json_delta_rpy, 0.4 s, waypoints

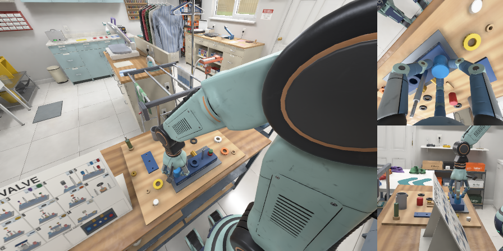R 295 64 99, 0 0 -100, 93 37 0, 35, tips 0 -26 145, 22 13 146, -23 12 145. Base. Camera 43 165 634, 60 -39 -69, -55 -84 0

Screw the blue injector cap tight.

{"arm": {"position": {"x": 0.7, "y": 0.2, "z": 0.0}, "rotation": {"roll": 0.0, "pitch": 0.0, "yaw": 26.3}, "grip": 0.23, "thumb": {"thumb_x": 0.0, "thumb_y": 2.0, "thumb_z": 1.0}, "index": {"index_x": -2.0, "index_y": -1.0, "index_z": 1.0}, "middle": {"middle_x": 1.9, "middle_y": -1.1, "middle_z": 1.0}}, "base": {"forward": 0.2, "left": -0.2, "turn_left": 0.0}}
